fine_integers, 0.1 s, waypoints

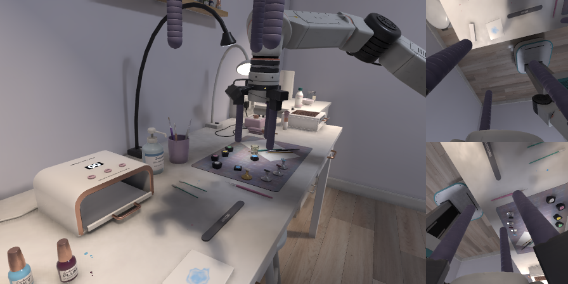R 562 167 170, 0 -1 -100, 91 42 0, 80. L 495 445 371, 0 0 -100, 0 -100 0, 116. Camera 349 713 349, 50 -80 -31, -84 -54 3
56162,16740,17010,16845,26511,-98,7979,49462,44466,37145,31410,-4,-22,11600

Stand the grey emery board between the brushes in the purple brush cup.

57145,19239,13897,19722,24475,64,7979,49454,44404,37170,31415,-6,-11,11600
